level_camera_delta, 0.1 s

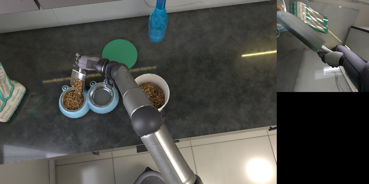R -240 935 423, -51 58 63, -83 -53 -19, 0, tips 37 60 85, 20 27 66, 4 32 53, -9 35 55. Camera 1936, 0 96 29, 100 0 0

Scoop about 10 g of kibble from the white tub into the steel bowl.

R491491490511496495501t499501499i500499497m500503497r500501500
